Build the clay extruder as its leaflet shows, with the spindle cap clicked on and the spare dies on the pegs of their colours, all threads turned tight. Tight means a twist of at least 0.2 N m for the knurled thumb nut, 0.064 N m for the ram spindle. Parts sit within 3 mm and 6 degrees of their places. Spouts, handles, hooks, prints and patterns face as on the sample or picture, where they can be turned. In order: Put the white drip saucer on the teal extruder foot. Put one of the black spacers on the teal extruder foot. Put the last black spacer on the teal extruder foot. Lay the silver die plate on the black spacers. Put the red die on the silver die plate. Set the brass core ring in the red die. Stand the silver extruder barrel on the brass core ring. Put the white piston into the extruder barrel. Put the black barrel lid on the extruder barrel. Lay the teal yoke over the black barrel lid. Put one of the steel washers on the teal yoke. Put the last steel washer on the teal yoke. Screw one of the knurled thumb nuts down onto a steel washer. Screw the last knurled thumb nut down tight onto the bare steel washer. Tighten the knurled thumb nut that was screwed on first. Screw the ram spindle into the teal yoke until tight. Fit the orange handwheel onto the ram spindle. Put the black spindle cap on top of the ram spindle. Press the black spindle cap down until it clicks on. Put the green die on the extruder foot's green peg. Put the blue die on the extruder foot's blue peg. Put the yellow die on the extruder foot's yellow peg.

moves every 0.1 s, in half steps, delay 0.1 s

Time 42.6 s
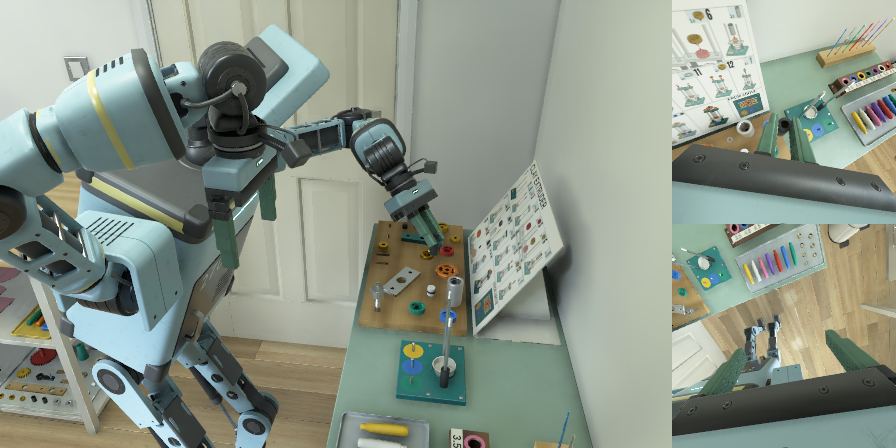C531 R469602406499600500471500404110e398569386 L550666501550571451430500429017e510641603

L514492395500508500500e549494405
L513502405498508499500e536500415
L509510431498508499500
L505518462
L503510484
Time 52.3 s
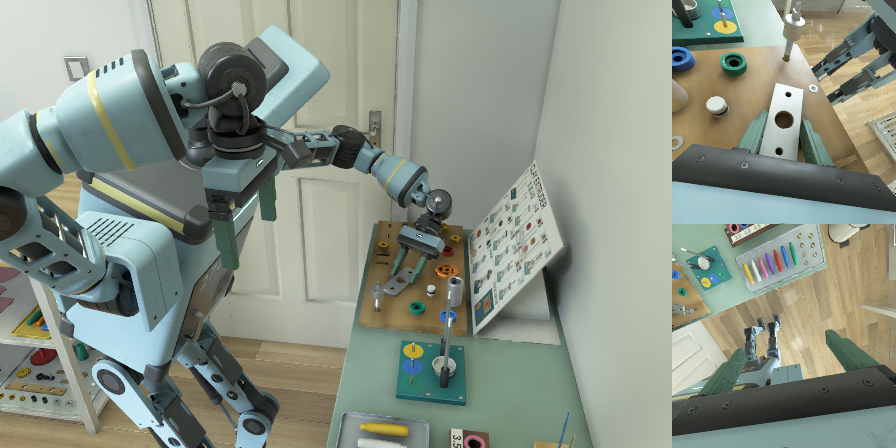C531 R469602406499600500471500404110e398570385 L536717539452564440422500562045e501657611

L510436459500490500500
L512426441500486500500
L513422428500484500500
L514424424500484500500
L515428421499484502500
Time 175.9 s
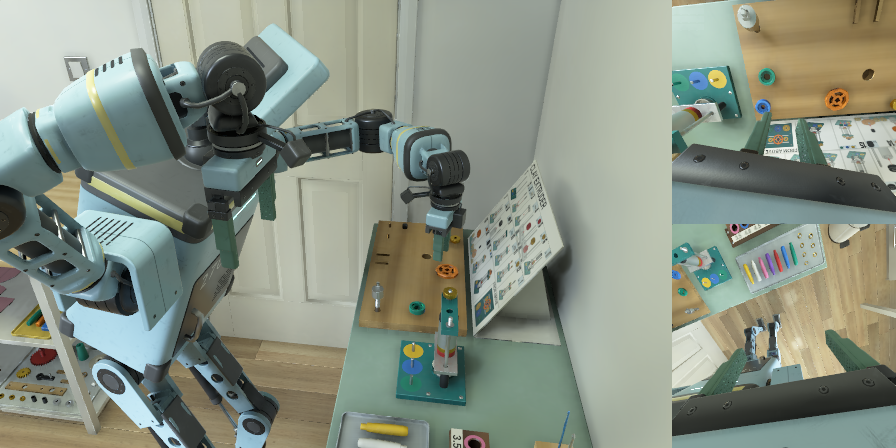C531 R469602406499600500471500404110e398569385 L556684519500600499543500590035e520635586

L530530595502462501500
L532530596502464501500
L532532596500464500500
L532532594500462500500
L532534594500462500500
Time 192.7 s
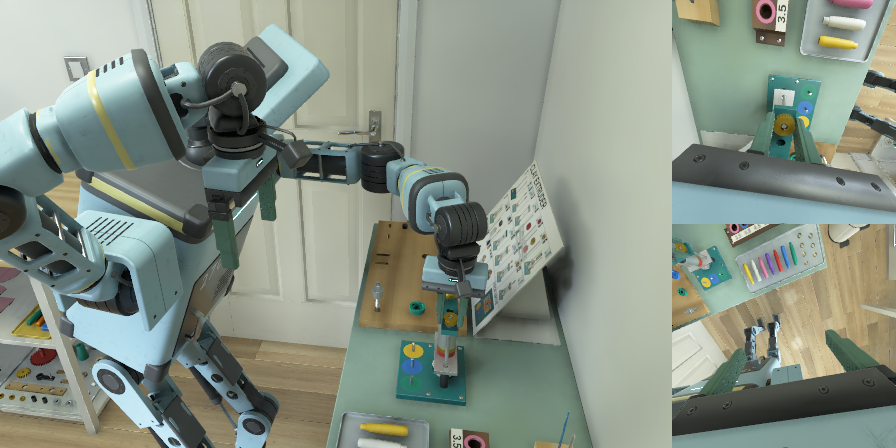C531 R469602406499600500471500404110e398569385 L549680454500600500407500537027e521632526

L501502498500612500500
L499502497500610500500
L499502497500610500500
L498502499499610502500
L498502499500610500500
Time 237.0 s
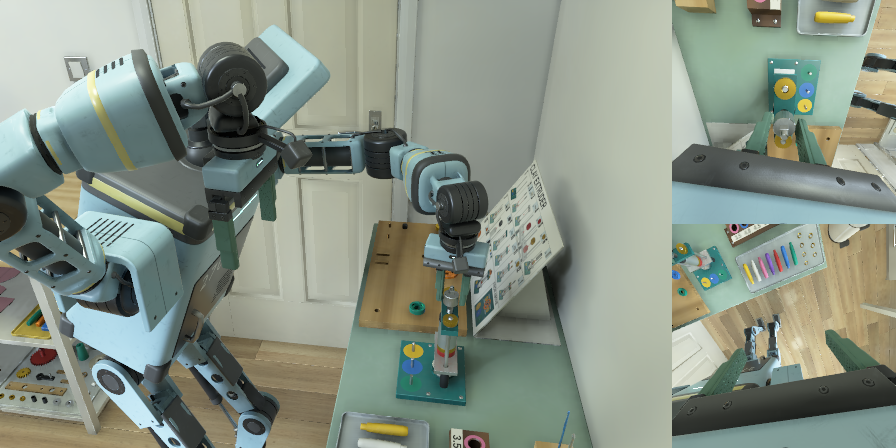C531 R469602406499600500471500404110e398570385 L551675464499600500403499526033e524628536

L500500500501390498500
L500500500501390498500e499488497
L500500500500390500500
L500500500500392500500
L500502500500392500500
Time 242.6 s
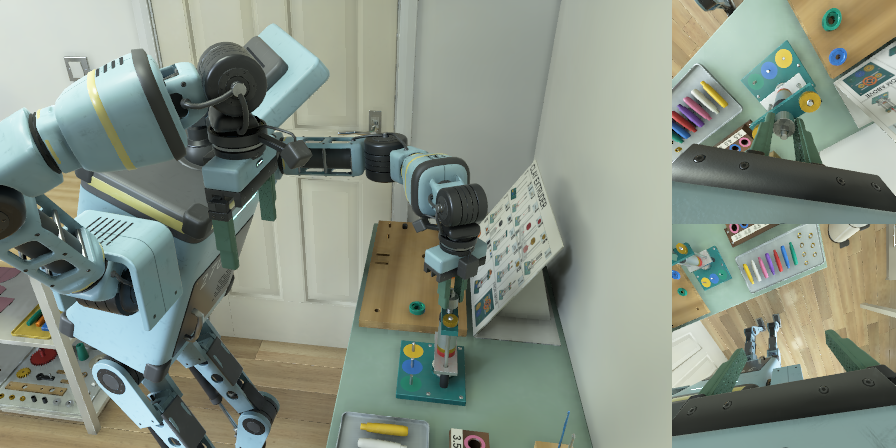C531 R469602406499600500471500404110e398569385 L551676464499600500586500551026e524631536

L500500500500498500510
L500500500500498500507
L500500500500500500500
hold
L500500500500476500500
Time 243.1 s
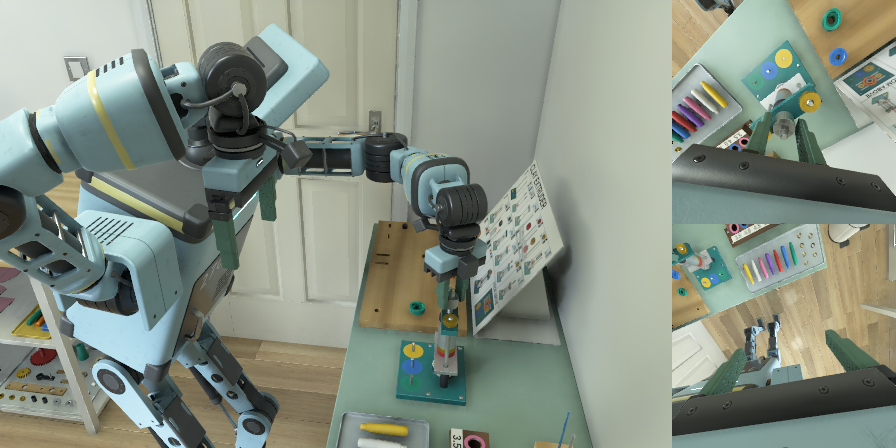C531 R469602406499600500471500404110e398569385 L551676464500600500586500551033e524631536

L500500500500432500500e500492500
L500500500500402500500
L500498500500392500500
L500500500500390500500
L500500500500390500500
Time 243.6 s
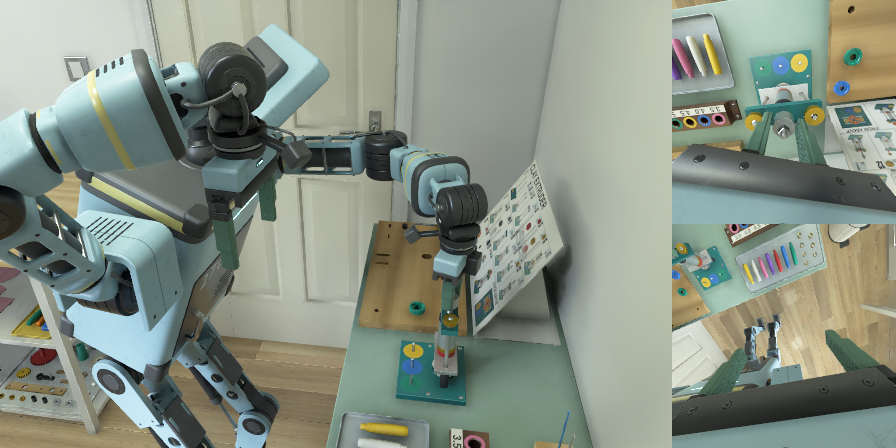C531 R469602406499600500471500404110e398569385 L551676464499600500540500591033e524630536

L500500500500390500500
L500500500500390500500
L500500500500390500500
L500500500502390501500
L500500500503390499500
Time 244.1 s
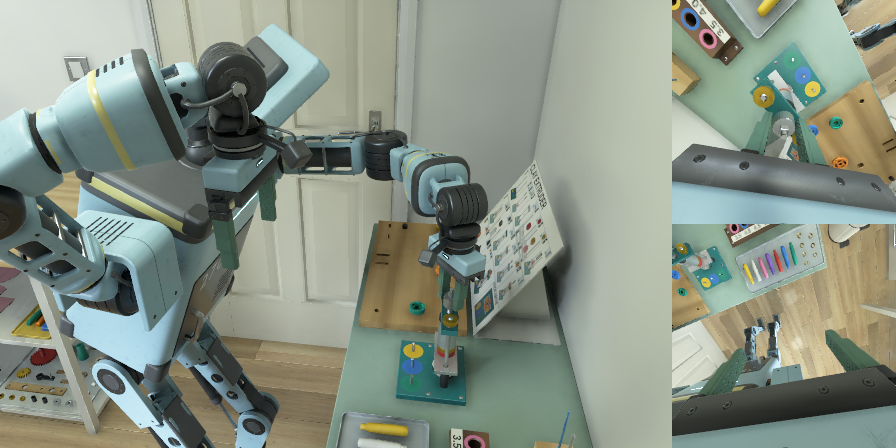C531 R469602406499600500471500404110e398569385 L551676464499600500444500583033e524630536

L500500500501392498500
L500498500500392500500
L500498500500390500500
L500500500501390498500e500490500
L500500500501390498500
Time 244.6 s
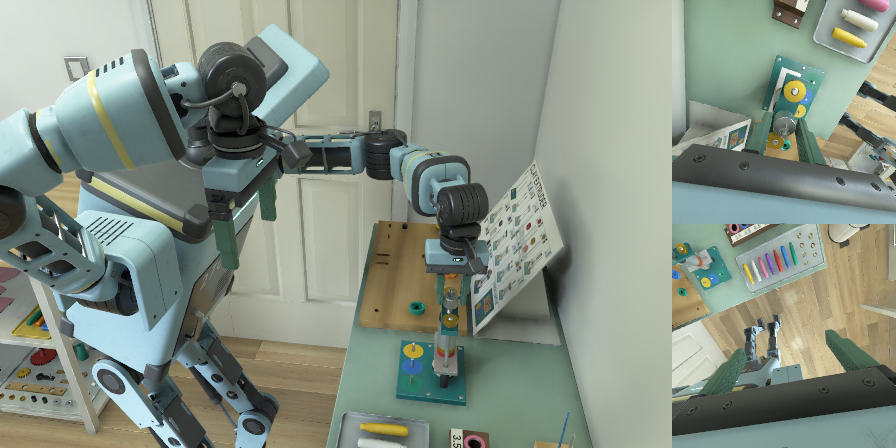C531 R469602406499600500471500404110e398569385 L551676464499600500400499496033e524629536

L500498500500390500500
L500498500500390500500
L500500500500390500500
L500500500500390500500
L500500500500390500500
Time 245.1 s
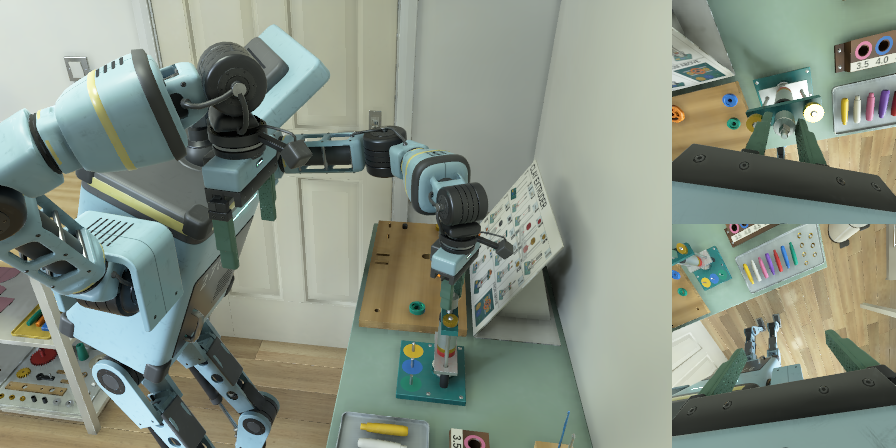C531 R469602406499600500471500404110e398570385 L551675464499600500451500413033e524627536

L500500500501390498500
L500500500503390499500
L500498500502390501500
L500498500500390500500
L500500500500390500500e499490504
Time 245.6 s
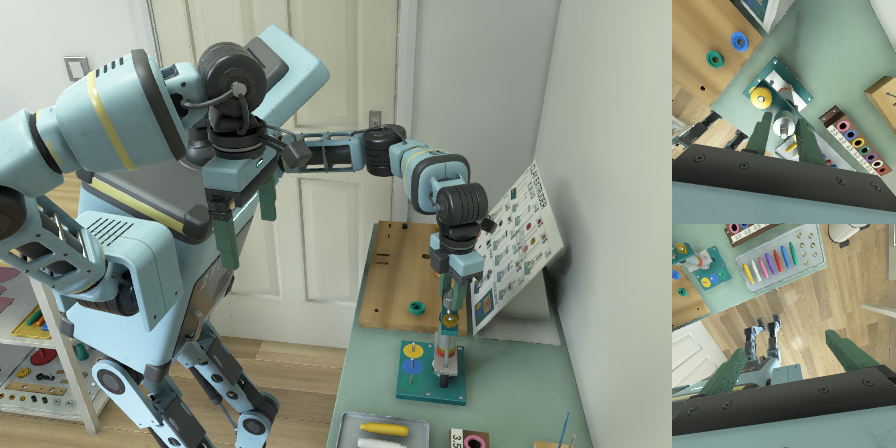C531 R469602406499600500471500404110e398570385 L551675464499600501548501412033e524627536

L500500500500392500500
L500500500500392500500
L500498500500414500500
L500500500500456500500
hold
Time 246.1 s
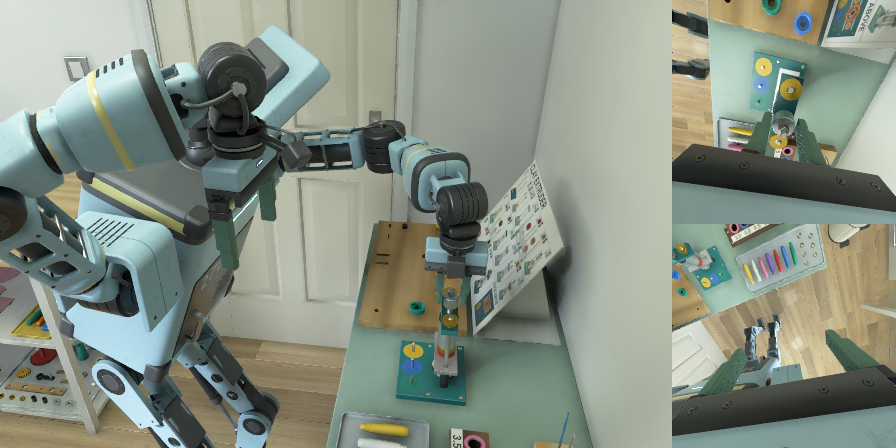C531 R469602406499600500471500404110e398570386 L551675464499600500599501487033e523625537

hold
L500500500500502500467
hold
hold
hold
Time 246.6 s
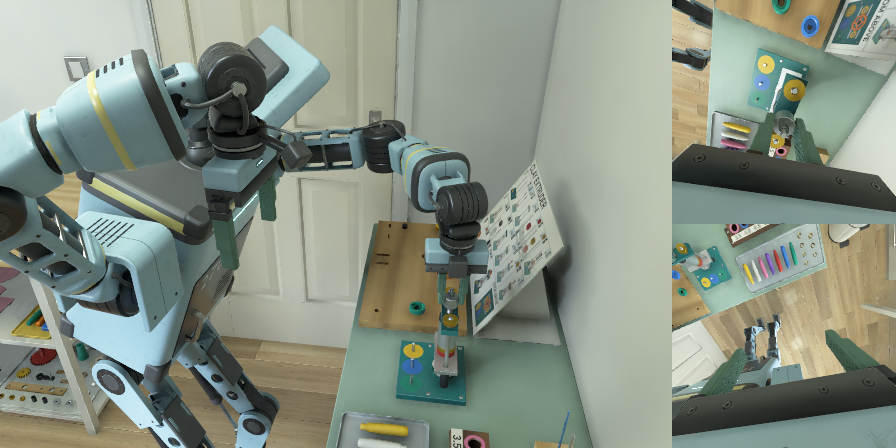C531 R469602406499600500471500404110e398570386 L550675464499600500600501492027e523625537

L500500500500524500500
L500500500500566500500
L500502500500598500500
L500502500500608500500
L500502500500610500500
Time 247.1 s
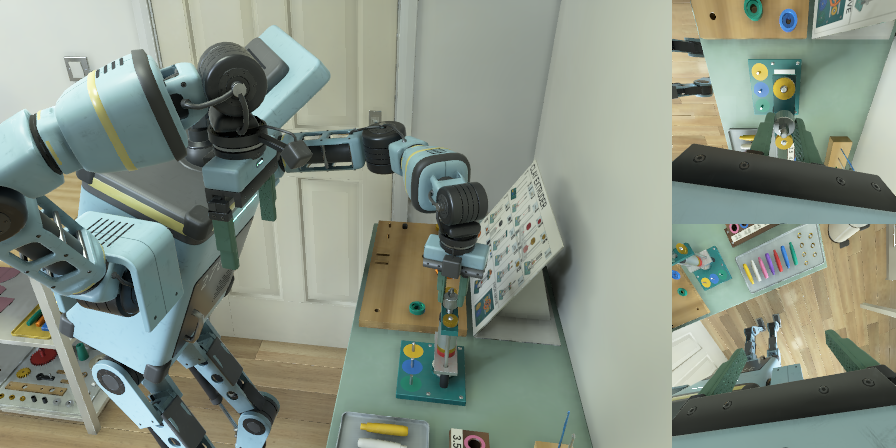C531 R469602406499600500471500404110e398570386 L550675464499600500588501452027e524625536

L500502500500610500500
L500502500500610500500
L500502500500610500500
L500502500499610502500
L500502500499610502500
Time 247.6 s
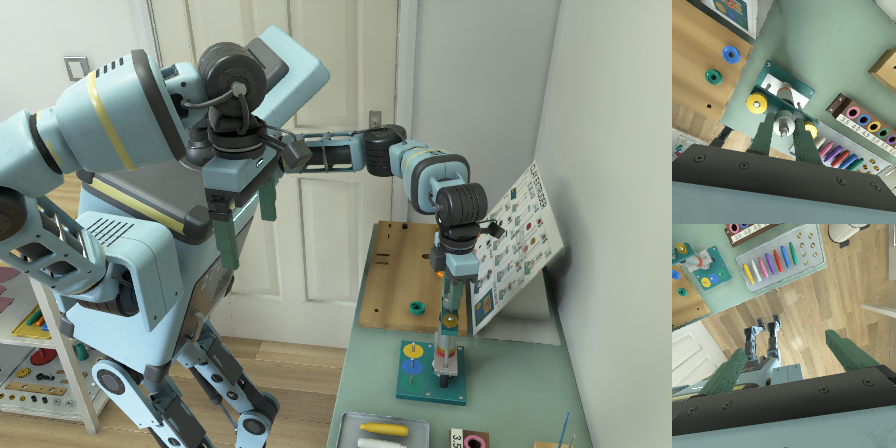C531 R469602406499600500471500404110e398570386 L551676464500600500506501400027e524627536

L500502500500610500500
L500502500499610502500
L500502500499610502500
L500502500497610501500
L500502500497610501500
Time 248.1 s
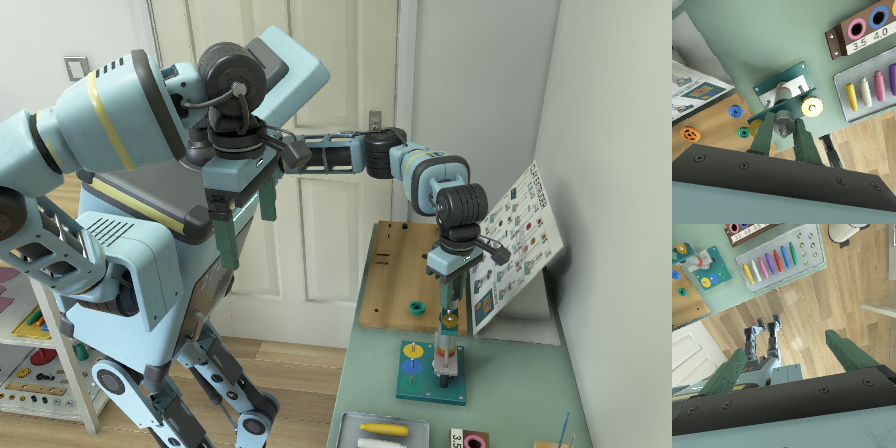C531 R469602406499600500471500404110e398570385 L551676464500600501418500442027e524628536

L500502500499610502500
L500502500499608502500
L500502500499608502500
L500502500499610502500
L500502500499610502500
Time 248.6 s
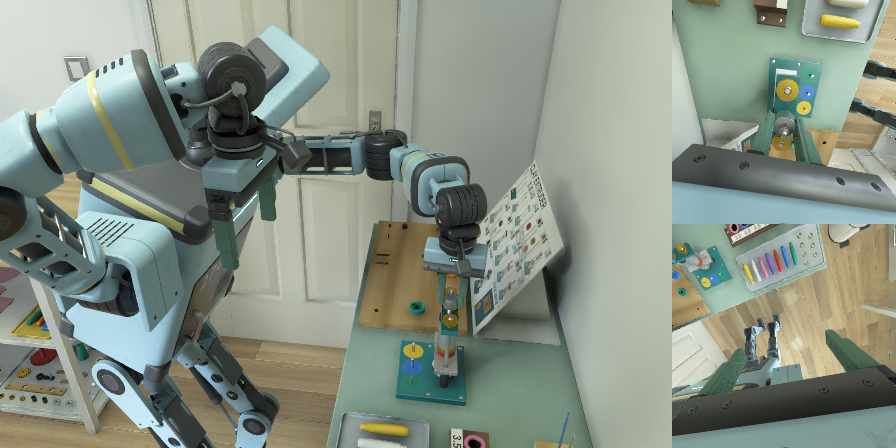C531 R469602406499600500471500404110e398570385 L551676464500600500407500538026e524630536

L500502500499610502500
L500502500499610502500e499496496
L500502500500610500500
L500502500500610500500
L500502500500610500500
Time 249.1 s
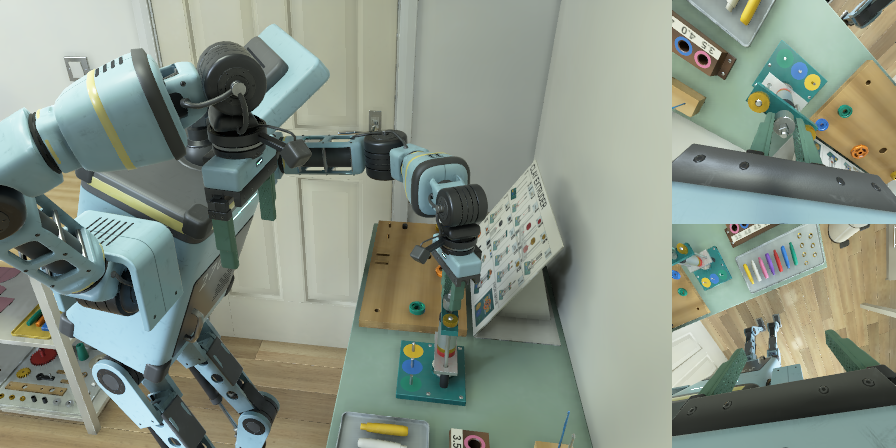C531 R469602406499600500471500404110e398569385 L551676464499600500474500596026e524629536

L500502500500610500500
L500502500500610500500
L500502500500610500500
L500502500499586502500
L500500500500542500500
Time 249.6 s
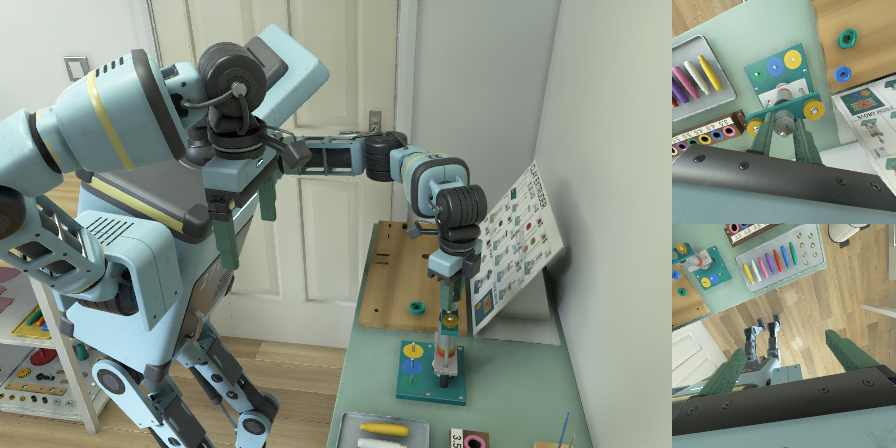C531 R469602406499600500471500404110e398569385 L551676464500600500575500566026e524630536

hold
hold
L500500500500500500500
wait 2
L500500500500500500510
L500500500500500500506
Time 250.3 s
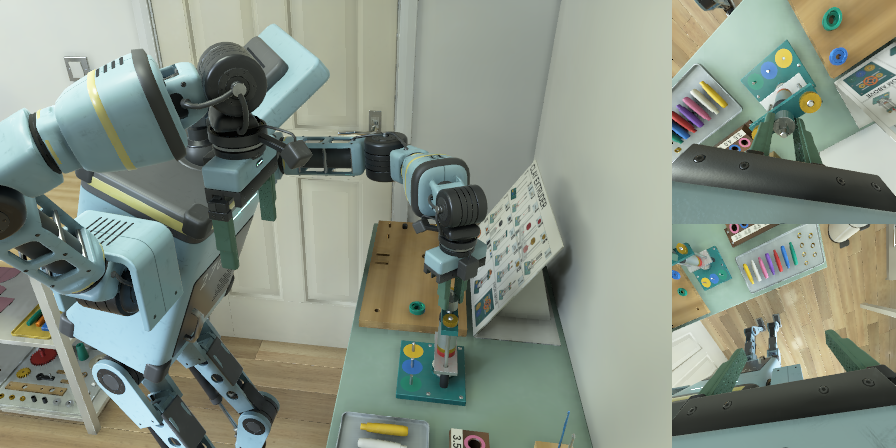C531 R469602406499600500471500404110e398569385 L551677464500600500586500551028e524630536

hold
hold
L500500500500476500500
L500500500500432500500
L500500500500402500500
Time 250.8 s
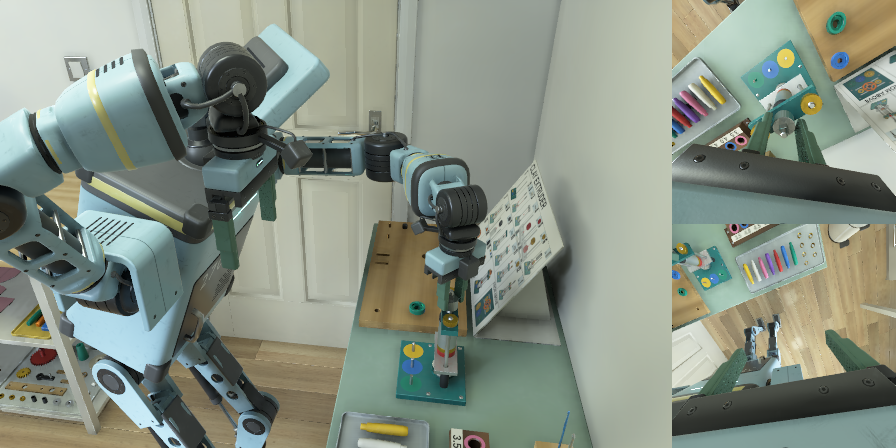C531 R469602406499600500471500404110e398569385 L551677464500600500579500562032e524630536

L500498500500392500500
L500498500500390500500
L500500500500390500500
L500500500500390500500
L500500500500390500500
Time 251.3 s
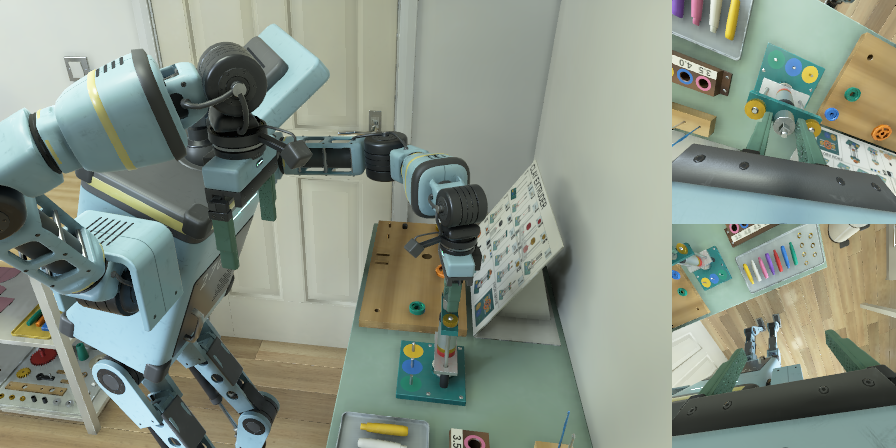C531 R469602406499600500471500404110e398569385 L551676464499600500491500600032e524630536

L500498500502390501500
L500498500502390501500e498490499
L500500500501392498500
L500500500501392498500
L500498500500390500500
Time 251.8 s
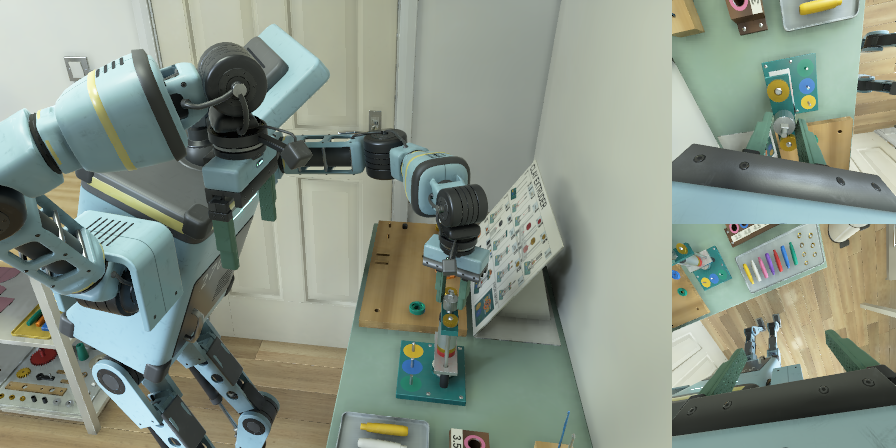C531 R469602406499600500471500404110e398569385 L551676464500600500411499545032e524629536

L500498500500390500500
L500500500500390500500
L500500500501390498500
L500498500501390498500
L500498500500390500500
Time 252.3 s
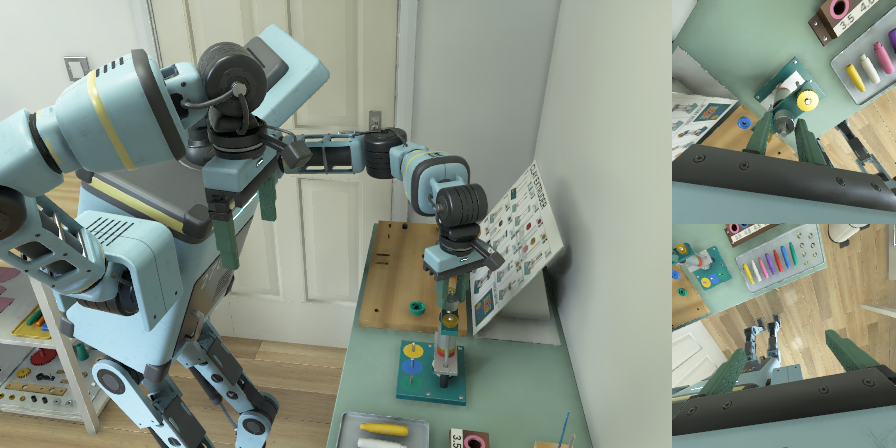C531 R469602406499600500471500404110e398569385 L551676464499600500410500457032e524628536

L500500500500390500500
L502500501502390501500
L500500500500390500500
L500498500500390500500e499488502
L500498500500392500500
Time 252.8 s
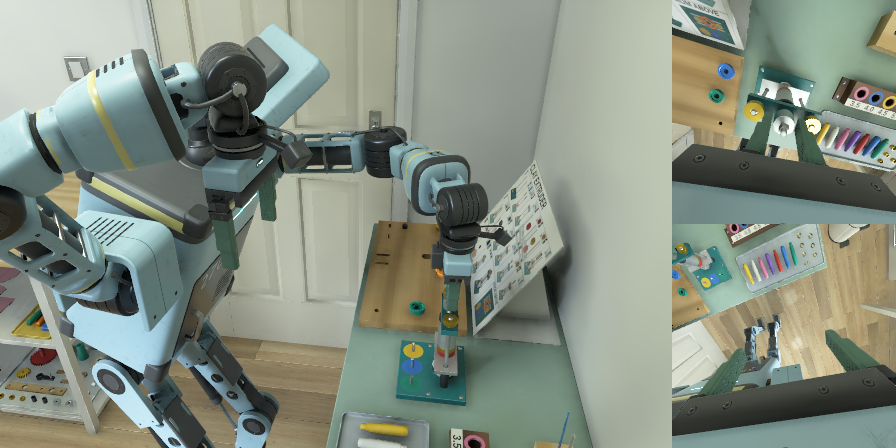C531 R469602406499600500471500404110e398569385 L551676464499600500499500400032e524628536

L500498500503390499500
L498500499502390501500
L500500500500390500500
L502500501500390500500
L500498500501390498500
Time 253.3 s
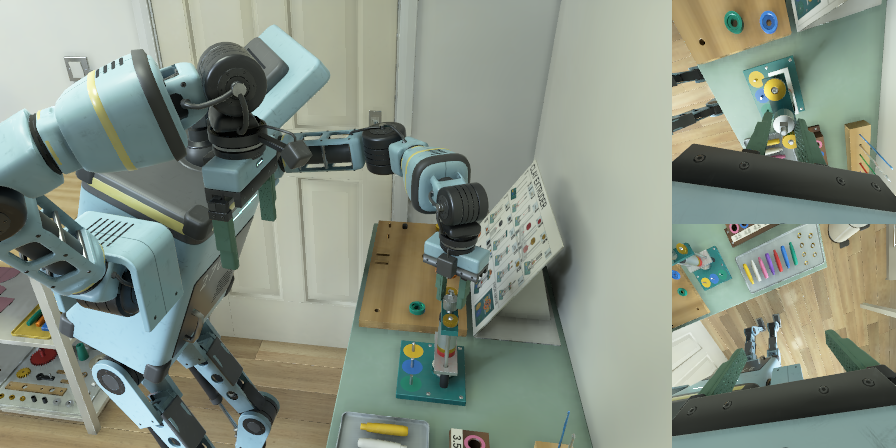C531 R469602406499600500471500404110e398570386 L551675464499600500584501446032e524625536

L500498500501416498500
L500498500500458500500
L500500500
hold
L500502500500500500467
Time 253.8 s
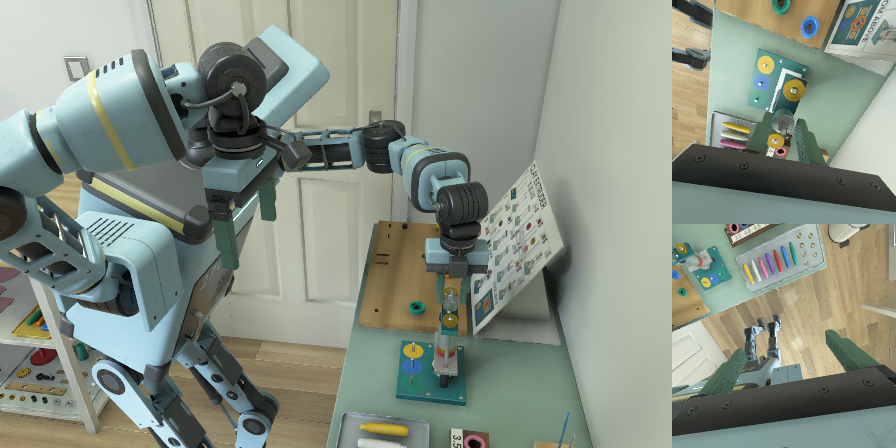C531 R469602406499600500471500404110e398570385 L551675464499600500600501492032e523625536

hold
L500500500
hold
L500500500500526500500
L500500500500568500500
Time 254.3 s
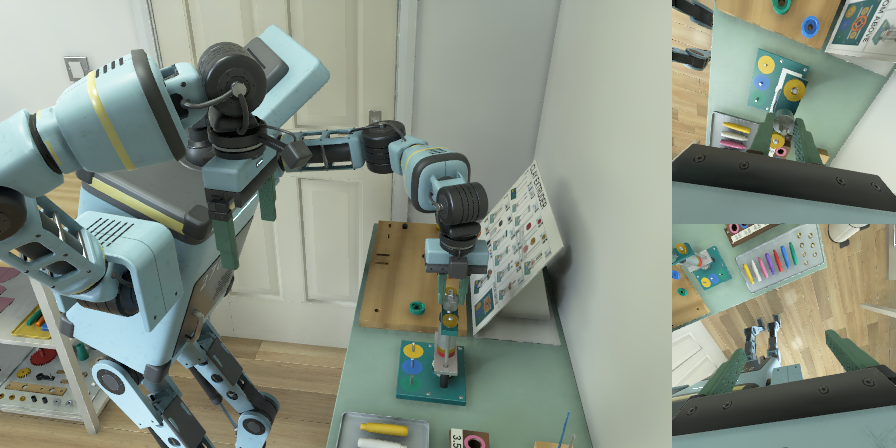C531 R469602406499600500471500404110e398570385 L551675464499600500600501491027e523625536

L500500500500598500500
L500500500500608500500
L500500500499610502500
L500500500499610502500
L500500500500610500500
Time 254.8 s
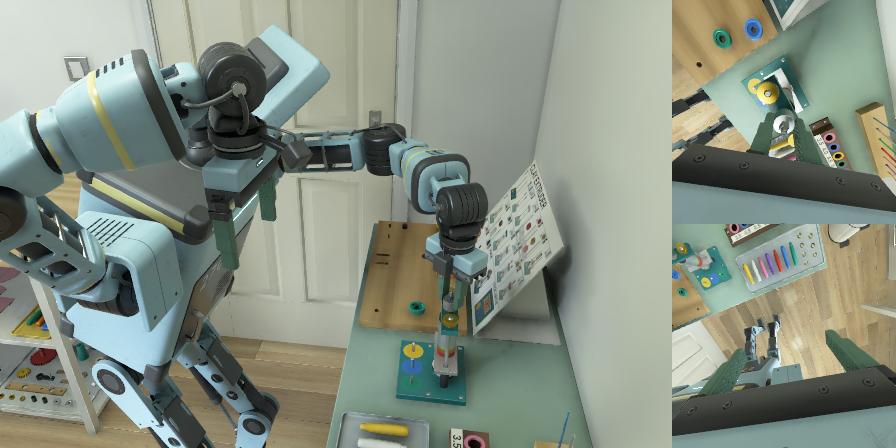C531 R469602406499600500471500404110e398570385 L550675464499600500554501416027e524626536

L500500500500610500500
L500500500499610502500
L500500500499610502500
L500500500500610500500
L500500500498610499500
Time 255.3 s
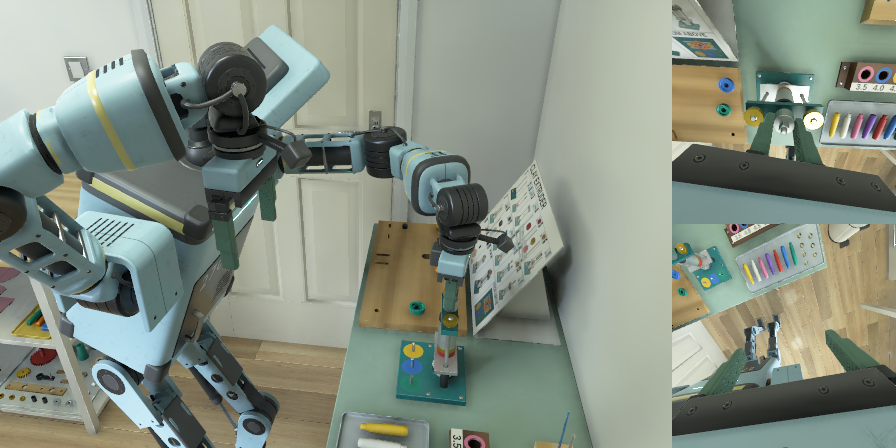C531 R469602406499600500471500404110e398570386 L551676464499600501457501410027e524628536

L500500500497610501500
L500500500499610502500
L500500500499608502500
L500500500499608502500
L500500500499610502500
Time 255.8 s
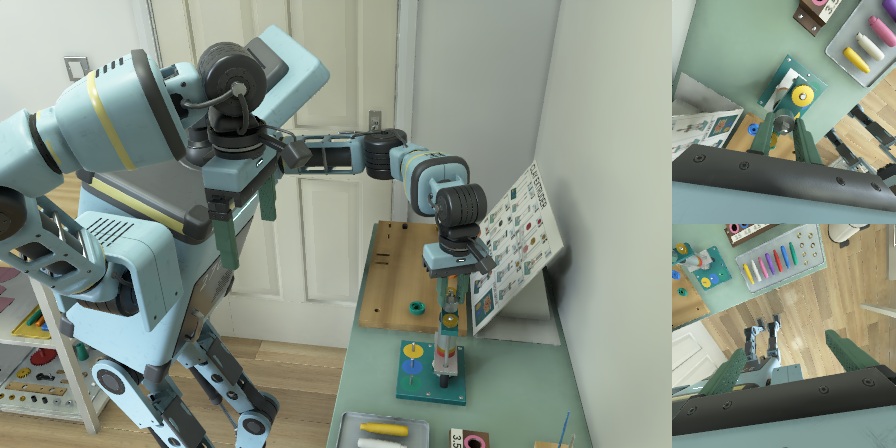C531 R469602406499600500471500404110e398570385 L551676464500600501401500489027e524629536

L500500500499610502500
L500500500499610502500
L500500500499610502500
L500500500499610502500
L500500500501610503500
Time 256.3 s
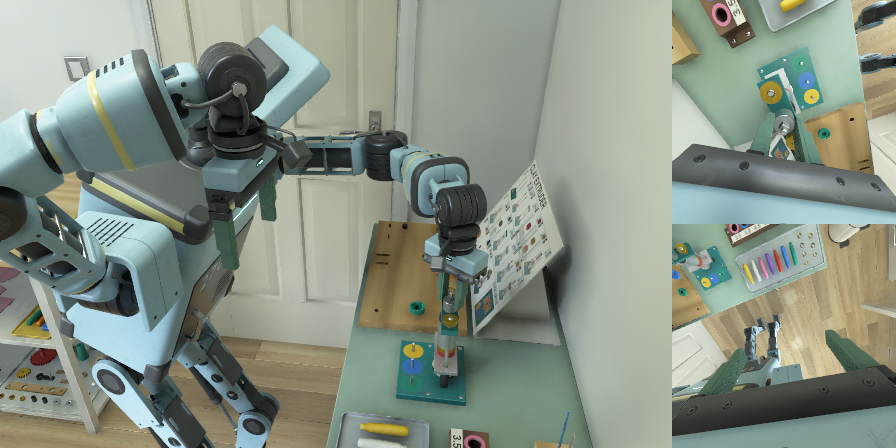C531 R469602406499600500471500404110e398570385 L551676464500600500438500578027e524630537

L500500500502610501500
L500500500500610500500
L500500500500610500500
L500500500500610500500
L500500500500610500500
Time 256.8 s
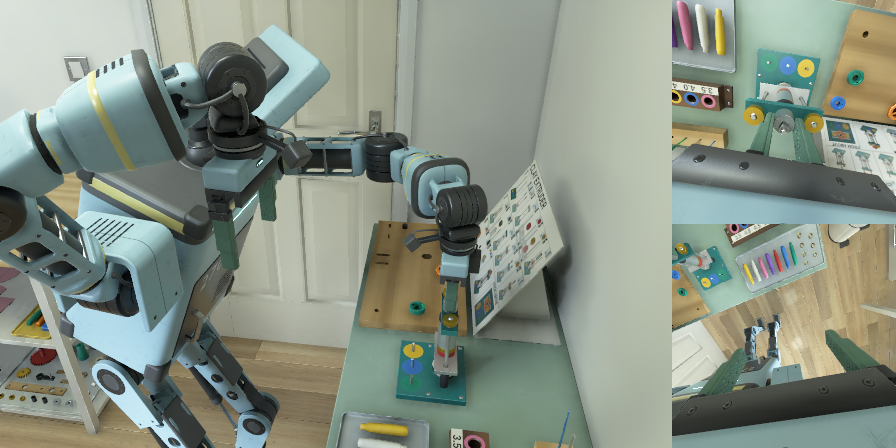C531 R469602406499600500471500404110e398570385 L551676464500600500524500597027e524631536

L500500500500610500500
L500500500500586500500
L500500500500542500500
hold
hold
